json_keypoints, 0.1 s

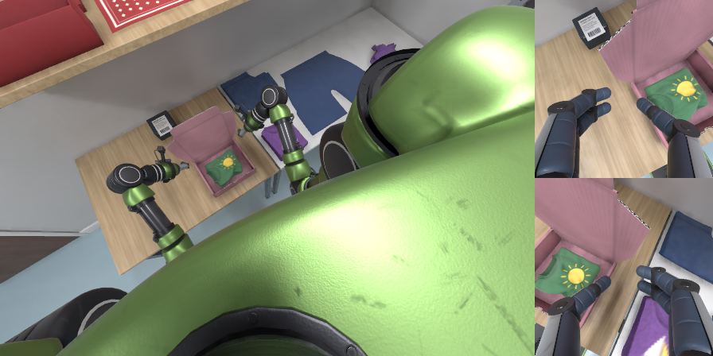R 530 -204 1027, 58 18 -79, 51 -84 18, 35, tips 0 -27 146, 12 25 146, -12 26 146. L 526 123 1026, 56 -16 -81, -49 -85 -17, 34, tips 0 26 145, 12 -26 146, -12 -25 146. Base. Camera 76 -30 1709, 26 -18 -95, -56 -83 0
{"right": {"points": [460.1, -225.4, 1122.0, 515.5, -180.5, 1021.6, 543.6, -226.7, 1031.5], "thumb": [0.0, -26.6, 145.6], "index": [11.5, 25.2, 146.3], "middle": [-11.5, 25.7, 146.3]}, "left": {"points": [459.0, 142.7, 1123.8, 512.9, 100.2, 1021.8, 539.7, 146.4, 1031.1], "thumb": [0.0, 26.2, 145.3], "index": [11.5, -25.6, 146.4], "middle": [-11.5, -24.7, 146.3]}, "base": [0.0, 0.0, 0.000]}

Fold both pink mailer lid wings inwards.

{"right": {"points": [484.3, -227.1, 1125.6, 538.5, -183.9, 1023.9, 569.6, -226.8, 1037.0], "thumb": [0.0, -26.7, 145.6], "index": [11.5, 25.3, 146.2], "middle": [-11.5, 25.9, 146.2]}, "left": {"points": [474.2, 147.0, 1125.7, 530.2, 105.3, 1024.4, 559.7, 148.7, 1037.3], "thumb": [0.0, 26.4, 145.3], "index": [11.5, -26.3, 147.1], "middle": [-11.5, -25.2, 146.3]}, "base": [0.0, 0.1, 0.000]}
